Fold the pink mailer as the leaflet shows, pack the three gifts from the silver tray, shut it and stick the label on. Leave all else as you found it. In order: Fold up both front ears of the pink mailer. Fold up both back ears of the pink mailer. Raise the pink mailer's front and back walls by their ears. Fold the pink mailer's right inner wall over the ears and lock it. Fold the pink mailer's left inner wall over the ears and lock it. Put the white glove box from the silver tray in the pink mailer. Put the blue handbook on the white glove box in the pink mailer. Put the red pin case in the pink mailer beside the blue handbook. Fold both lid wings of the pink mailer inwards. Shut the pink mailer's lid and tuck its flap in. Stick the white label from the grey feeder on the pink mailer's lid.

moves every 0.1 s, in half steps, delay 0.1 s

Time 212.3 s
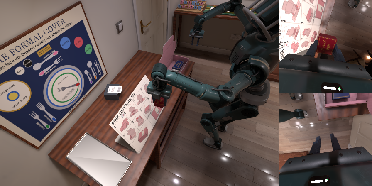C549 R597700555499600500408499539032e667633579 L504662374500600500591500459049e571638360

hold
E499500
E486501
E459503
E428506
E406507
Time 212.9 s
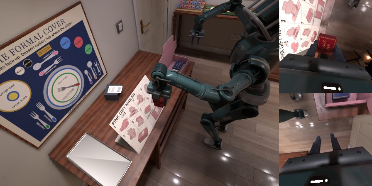C549 R597700555499600500408499539032e667633579 L504662374500600500591500459049e571638360

E406507
E427505
hold
hold
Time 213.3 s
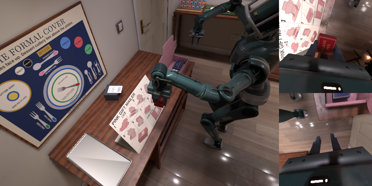C549 R597700555499600500408499539032e667633579 L504662374500600500591500459049e571638360

hold
hold
hold
hold
hold
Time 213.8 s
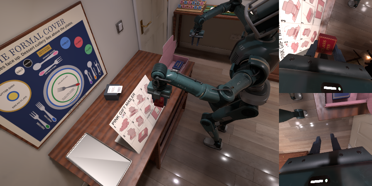C549 R597700555499600500408499539032e667633579 L504662374500600500591500459049e571638360

L511504535500502500500
L521508572500504500500
L531510605500506500500
L537510622500506500500
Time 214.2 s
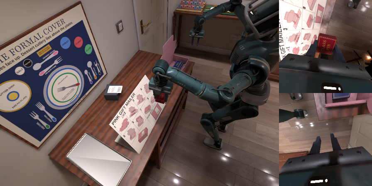C549 R597700555499600500408499539032e667633579 L508664387499600500590500457049e571639360

L538512629500506500500e486488521
L539512630502506499500e481480530
L539512630502506499500
L540514632502508499500
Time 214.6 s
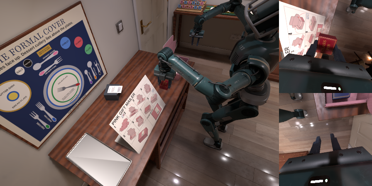C549 R597700555499600500408499539032e667633579 L516666414500600499588500453049e567637365

L538514633502508499500
L538516633500506500500e472476564
L536522628500504500500e474478567
L536530625502504499500e474484572
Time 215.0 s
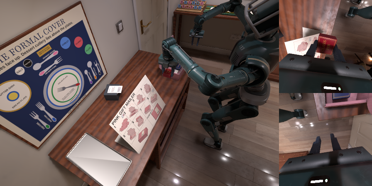C549 R597700555499600500408499539032e667633579 L524670441500600499586500449049e561632378

L533544622502502499500e473492579
L531552623e475496587
L531556623
L530556621
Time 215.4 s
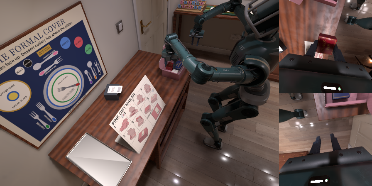C549 R597700555499600500408499539032e667633579 L531680467500600499586499448049e556632396

L530558617
L530562613e493516598
L533572604e499520595
L535582596
